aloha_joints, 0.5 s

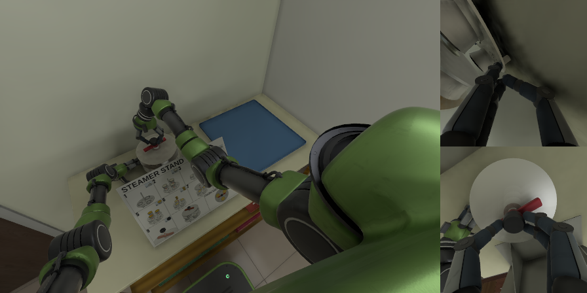R joints -6 45 61 35 -88 120, 733 -89 178, -1 -1 -100, -33 -95 1, 31, tips 0 -25 145, 12 23 146, -12 22 146. L joints -7 41 30 12 -40 -85, 782 21 22, 41 -77 -48, 31 62 -72, 0, tips 0 -9 135, 12 -28 158, -12 -12 156. Torso joints 679. Base. Head -33 51. Camera 97 -41 838, 52 -34 -78, -54 -84 0
[-0.121, 0.723, 0.530, 0.206, -0.690, -1.481, 0.00, 0.000, -0.009, 0.135, 0.012, -0.028, 0.158, -0.012, -0.012, 0.156, -0.107, 0.793, 1.060, 0.612, -1.530, 2.087, 0.25, 0.000, -0.025, 0.145, 0.012, 0.023, 0.146, -0.012, 0.022, 0.146, 0.679, 0.000, 0.000, 0.000, -0.576, 0.898]

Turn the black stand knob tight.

[-0.125, 0.728, 0.510, 0.187, -0.679, -1.474, 0.00, 0.000, -0.011, 0.134, 0.012, -0.010, 0.155, -0.012, -0.010, 0.155, -0.176, 0.680, 1.263, 0.149, -1.263, 2.923, 0.10, 0.000, -0.009, 0.140, 0.012, 0.011, 0.143, -0.012, 0.013, 0.143, 0.678, 0.000, 0.000, 0.000, -0.579, 0.898]
